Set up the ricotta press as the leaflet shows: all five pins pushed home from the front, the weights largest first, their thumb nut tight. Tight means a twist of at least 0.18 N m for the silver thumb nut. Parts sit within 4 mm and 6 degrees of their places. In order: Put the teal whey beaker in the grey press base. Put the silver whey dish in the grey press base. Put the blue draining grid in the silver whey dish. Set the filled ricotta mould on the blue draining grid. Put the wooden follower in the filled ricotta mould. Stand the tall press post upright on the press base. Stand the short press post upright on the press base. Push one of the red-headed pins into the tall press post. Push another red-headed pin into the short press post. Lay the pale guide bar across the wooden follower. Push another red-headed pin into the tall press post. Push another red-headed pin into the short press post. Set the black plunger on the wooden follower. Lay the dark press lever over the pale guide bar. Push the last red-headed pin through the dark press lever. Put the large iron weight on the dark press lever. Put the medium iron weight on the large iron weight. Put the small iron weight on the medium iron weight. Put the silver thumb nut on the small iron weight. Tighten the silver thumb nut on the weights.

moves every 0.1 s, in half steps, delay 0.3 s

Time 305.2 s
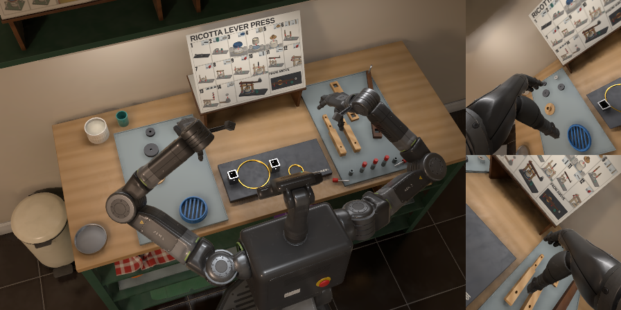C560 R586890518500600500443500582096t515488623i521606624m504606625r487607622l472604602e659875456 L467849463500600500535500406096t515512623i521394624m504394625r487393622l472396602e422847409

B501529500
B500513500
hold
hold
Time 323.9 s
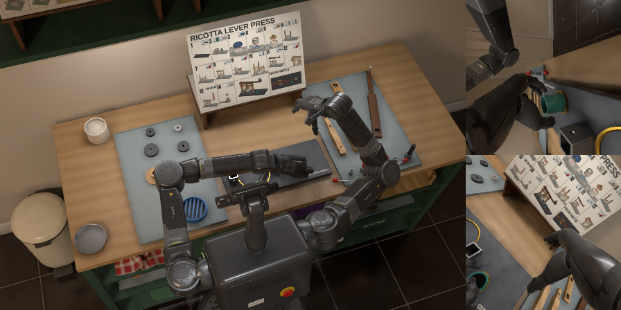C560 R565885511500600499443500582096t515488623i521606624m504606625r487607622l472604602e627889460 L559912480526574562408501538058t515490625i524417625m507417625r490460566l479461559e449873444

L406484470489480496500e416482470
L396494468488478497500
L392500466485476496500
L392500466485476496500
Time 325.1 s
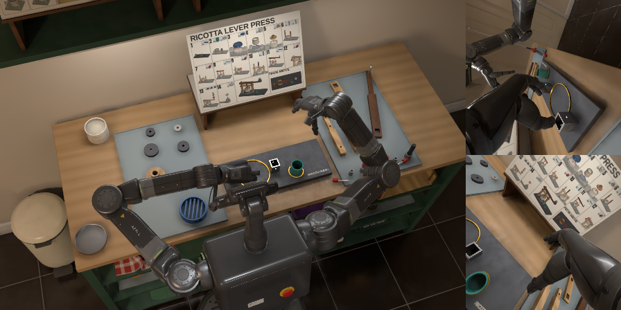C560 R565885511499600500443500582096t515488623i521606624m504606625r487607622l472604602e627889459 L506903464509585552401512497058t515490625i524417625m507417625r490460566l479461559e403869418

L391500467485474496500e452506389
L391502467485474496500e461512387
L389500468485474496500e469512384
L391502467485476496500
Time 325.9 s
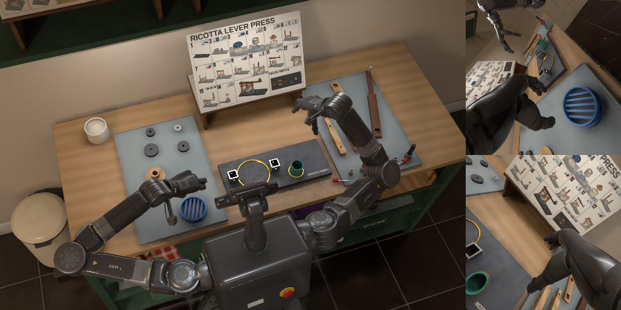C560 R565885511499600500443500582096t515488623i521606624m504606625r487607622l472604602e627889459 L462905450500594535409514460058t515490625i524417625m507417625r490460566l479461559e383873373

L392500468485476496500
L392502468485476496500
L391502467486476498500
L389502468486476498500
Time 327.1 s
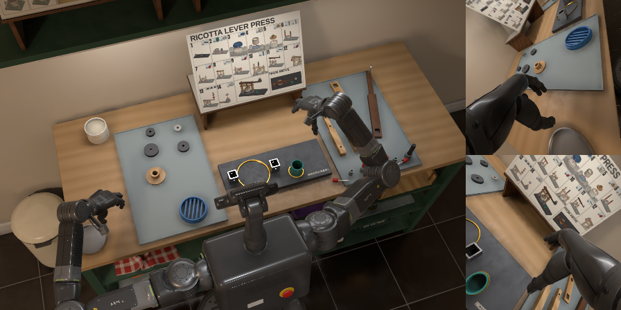C560 R565885511500600500443500582096t515488623i521606624m504606625r487607622l472604602e627889459 L396908430498600505442503418058t515490625i524417625m507417625r490460566l479461559e388877334

L492532496e500500497
L499518498e500500500
L502506499e500502500
hold
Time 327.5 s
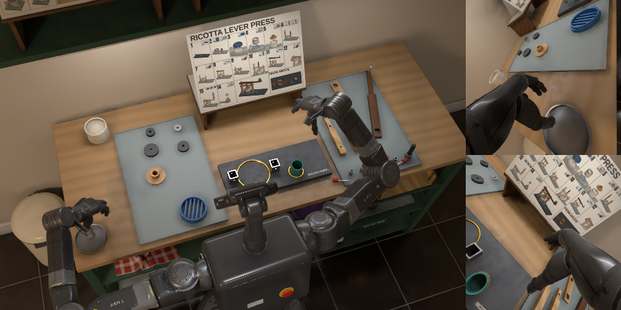C560 R565885511500600500443500582096t515488623i521606624m504606625r487607622l472604602e627889459 L385916426500600500450500414058t515490625i524417625m507417625r490460566l479461559e389878333

hold
hold
hold
hold
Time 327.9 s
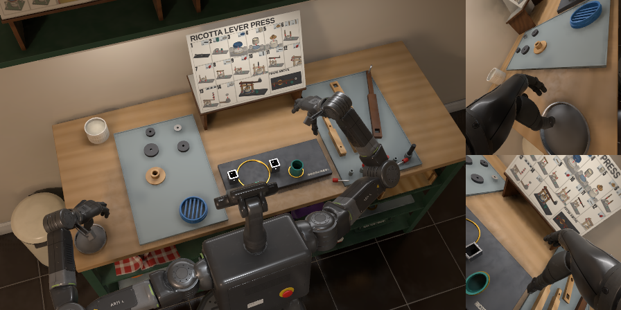C560 R565885511500600500443500582096t515488623i521606624m504606625r487607622l472604602e627889459 L385919426500600500450500413058t515490625i524417625m507417625r490460566l479461559e389878332

L504496499
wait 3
L502506499t500495500i500506500m500506500
L502516499t500489500i500511500m500511500
L502526499t500489500i500512500m500512500
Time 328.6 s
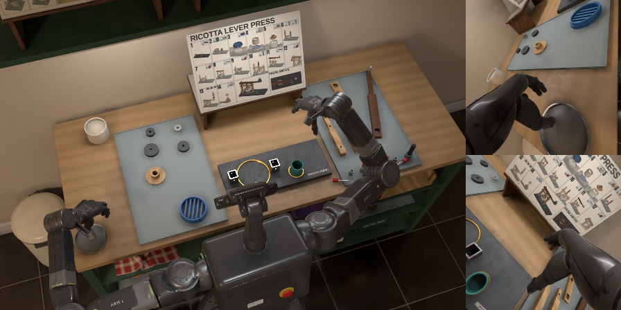C560 R565885511500600500443500582096t515488623i521606624m504606625r487607622l472604602e627889459 L385919426500600500450500413058t515490625i524417625m507417625r490460566l479461559e389878332

L500530497t500489500i500512500m500513500
L500526497t500489500i500506500m500506500
L503518498t500496500i500505500m500505500
L503508498t500496500i500503500
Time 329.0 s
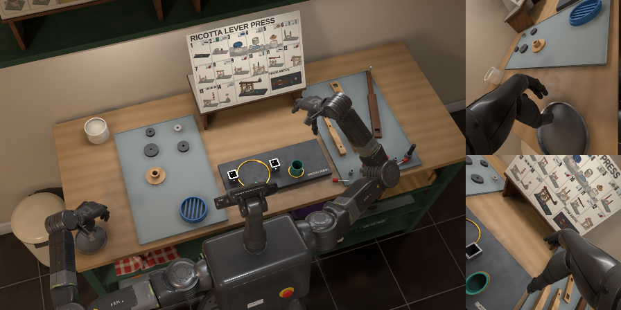C560 R565885511500600500443500582096t515488623i521606624m504606625r487607622l472604602e627889459 L385923426500600500450500413036t515480625i524429626m507429626r490460566l479461559e389878332

Lt500496499i499504499m499504499r500500499
Lt501490497i499506498m499506498r500500498l500500498
Lt500498500i500499500m500499500r500499500l500500501
L500498500i500498501m500498501r500500501l500500501
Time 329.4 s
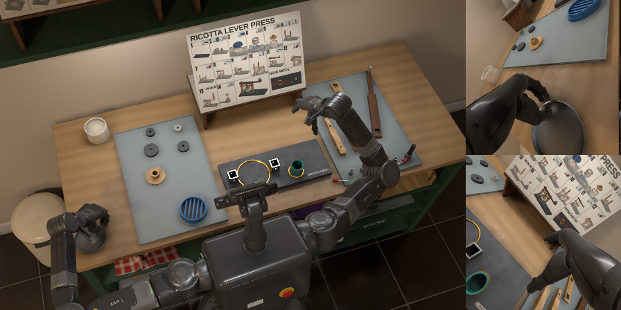C560 R565885511500600500443500582096t515488623i521606624m504606625r487607622l472604602e627889459 L385926426500600500450500413022t515472625i524436626m507435626r490460566l479461559e389878332

Lt499500501i500502501m500503501r500500501
Lt500497500i500504500m500505500
Lt500496500i500505500m500506500
Lt500496500i500505500m500505500
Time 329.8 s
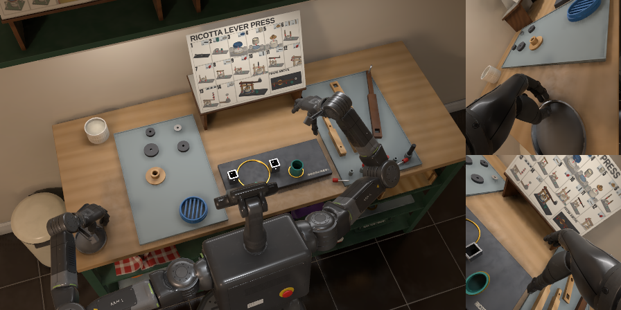C560 R565885511500600500443500582096t515488623i521606624m504606625r487607622l472604602e627889459 L385926426500600500450500413017t515468624i523436625m506436625r490460566l478461560e389878332

Lt500496500i500505500m500505500
Lt500496500i500505500m500506500
Lt500496500i500505500m500505500
Lt500496500i500505500m500501499
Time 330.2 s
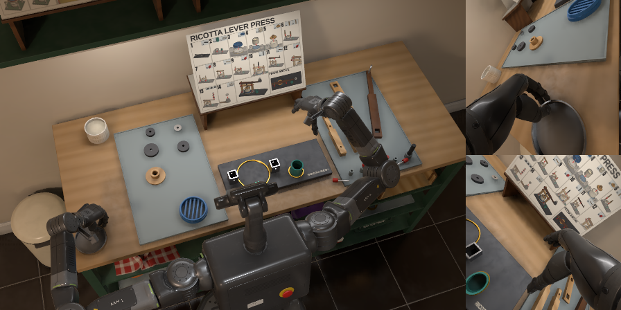C560 R565885511500600500443500582096t515488623i521606624m504606625r487607622l472604602e627889459 L385926426500600500450500413006t515464624i523443626m506444626r490460566l478461560e389878332

Lt500499500i500501500m500502499
Lt501483493i498508496m499509495r500500499l501500499
Lt504469484i496516492m498517491r500500497l501500497
Lt506460475i494521488m498522486
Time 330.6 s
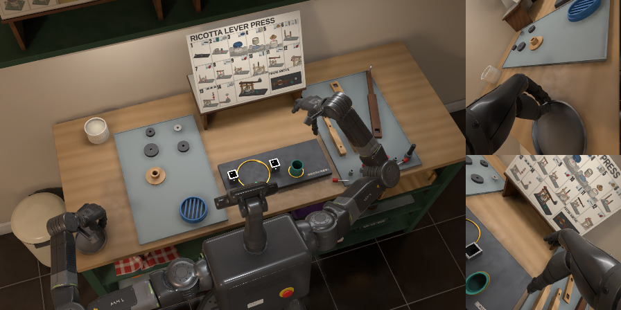C560 R565885511500600500443500582096t515488623i521606624m504606625r487607622l472604602e627889459 L385926426500600500450500413000t515462625i524447626m506447626r490460566l478461560e389878332

L502492499r500500497l501500497
L502482499t505460476i492519490r500500497
L502464503i493520490r500500497l500500498
L503442508498500501500i494521489r500500497l500500498
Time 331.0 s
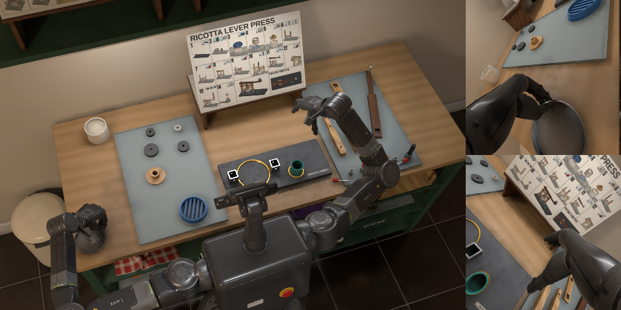C560 R565885511500600500443500582096t515488623i521606624m504606625r487607622l472604602e627889459 L385926426500600500450500413000t516459624i526449625m507449625r490460563l479461557e389878332

L507422520
L512412536m498520487r500499497l500499498
L518408551496502501500
L522408563
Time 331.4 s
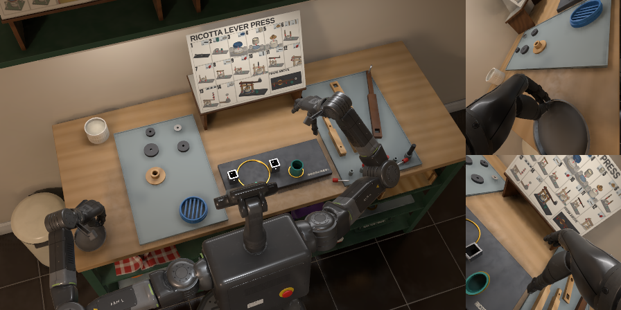C560 R565885511500600500443500582096t515488623i521606624m504606625r487607622l472604602e627889459 L385918427500600500450500413000t515459624i523448625m506449625r490460560l479461554e388878333

L532412571494502502500r499499499l500499499e479476596
L545418571494500502500
L563432568492502503500
L579454563492502503500i495522488r500499499l500499499
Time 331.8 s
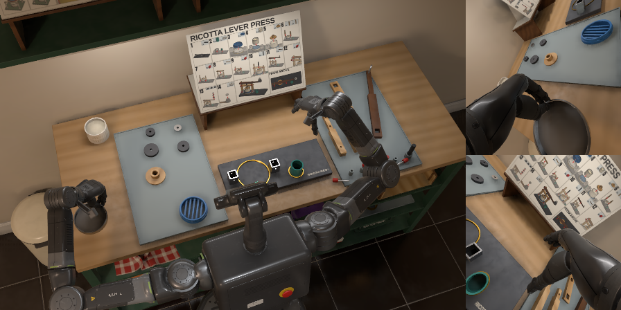C560 R565885511500600500443500582096t515488623i521606624m504606625r487607622l472604602e627889459 L389900438500600498449498414000t515459624i523448625m506449625r490459557l479460552e385876345

L593472558492502503500
L604484552494502505500e508474574
L609492549494502505500e512472573
L609496546495502504500e516476575
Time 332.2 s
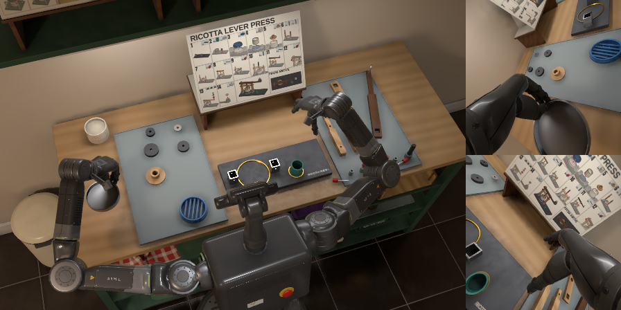C560 R565885511500600500443500582096t515488623i521606624m504606625r487607622l472604602e627889459 L399889450498600493448493415000t515459624i523448625m506449625r490459557l478459552e383871364

L609498546495502504500e522478583
L609498546495500504500e528476584
L609496546497500502500e534476587
L608496544498500504500e539474583
